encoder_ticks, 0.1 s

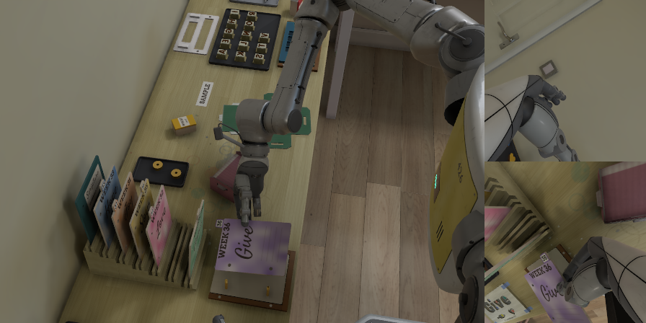R joints 64 64 -98 123 90 -23 132, 474 -90 85, -20 96 -21, 16 -18 -97, 0, tips 18 46 132, 18 60 133, 5 56 131, -11 43 72. L joints 2 94 -47 139 -59 -66 -138, 486 331 371, 79 -60 12, -61 -79 -2, 104, tips 9 10 133, 25 -112 135, 6 -113 135, -11 -113 131. Torso joints 774. Base. Camera 360 665 1176, 10 -64 -76, -98 -17 1
2779,2775,936,3447,3074,1784,3554,0,18,46,132,18,60,133,5,56,131,-11,43,72,2070,3117,1509,3625,1376,1293,477,104,9,10,133,25,-112,135,6,-113,135,-11,-113,131,774,0,0,2048

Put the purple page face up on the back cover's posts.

2743,2778,935,3456,2945,1829,3601,0,26,81,110,22,40,123,5,41,122,-11,43,72,2071,3116,1509,3625,1376,1292,477,104,9,10,133,25,-112,135,6,-113,135,-11,-113,131,774,0,0,2048
